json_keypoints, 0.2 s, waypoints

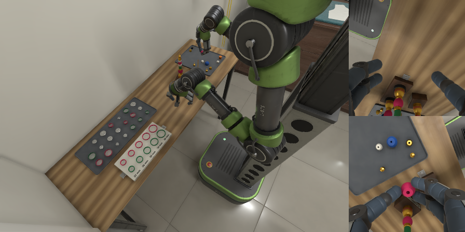R 452 -202 986, 0 -1 -100, -91 42 -1, 14, tips 0 -16 145, 12 15 147, -12 15 146. L 376 144 936, 10 -25 -96, 93 37 0, 71, tips 0 45 145, 12 -43 146, -12 -43 147. Base. Camera 29 603 1629, 38 -42 -82, -82 -57 -8
{"right": {"points": [451.7, -201.4, 1106.3, 467.7, -209.5, 986.4, 436.9, -195.2, 986.2], "thumb": [0.0, -16.2, 145.4], "index": [11.5, 14.6, 146.7], "middle": [-11.5, 15.1, 146.4]}, "left": {"points": [363.5, 174.8, 1051.6, 418.3, 161.0, 936.3, 333.4, 127.6, 936.1], "thumb": [0.0, 45.0, 145.3], "index": [11.5, -43.5, 146.4], "middle": [-11.5, -43.3, 146.9]}, "base": [0.0, 0.0, 0.000]}

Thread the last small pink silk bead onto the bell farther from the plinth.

{"right": {"points": [434.5, -138.9, 1142.7, 449.3, -143.6, 1022.8, 420.7, -132.9, 1022.7], "thumb": [0.0, -14.4, 144.8], "index": [11.5, 13.0, 146.1], "middle": [-11.5, 13.6, 145.8]}, "left": {"points": [363.6, 174.7, 1051.6, 418.5, 161.0, 936.3, 333.2, 127.4, 936.1], "thumb": [0.0, 44.6, 145.2], "index": [11.5, -43.2, 146.4], "middle": [-11.5, -43.2, 146.8]}}
